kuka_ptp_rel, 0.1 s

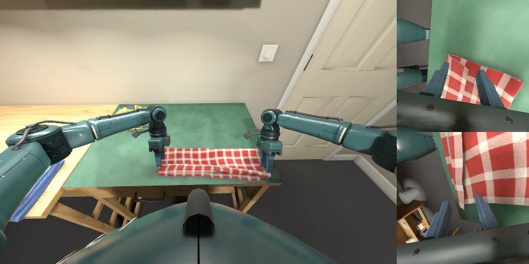R joints 73 45 -95 79 100 -97 -55, 404 -280 821, -53 0 -85, 85 0 -53, 40. L joints 70 30 -88 77 92 -95 -43, 437 165 816, -40 1 -92, 92 0 -40, 46. Torso joints 390. Base. Head 0 45. Camera 110 0 1320, 71 0 -71, 0 -100 0

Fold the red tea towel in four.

R: PTP_REL {A1 -0.16, A2 0.54, A3 0.03, A4 1.16, A5 -0.52, A6 0.81, A7 0.59}
L: PTP_REL {A1 -0.30, A2 1.10, A3 -0.16, A4 2.63, A5 -1.55, A6 1.57, A7 1.51}
